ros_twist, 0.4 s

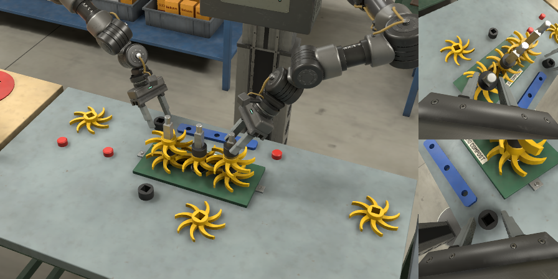R 415 -201 879, 20 46 -87, 91 -41 0, 57. L 564 79 986, 34 -51 -79, -84 -55 0, 40. Base. Camera 1608 386 1932, -72 -25 -65, -34 94 1

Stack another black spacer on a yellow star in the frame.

right_twist: {linear: {x: 0.000, y: 0.000, z: 0.000}, angular: {x: 0.00, y: 0.00, z: 0.00}}
right_gripper: {position: 0.057}
left_twist: {linear: {x: 0.001, y: -0.001, z: -0.018}, angular: {x: 0.00, y: 0.00, z: 0.00}}
left_gripper: {position: 0.031}
cmd_vel: {linear: {x: 0.000, y: 0.000}, angular: {z: 0.000}}
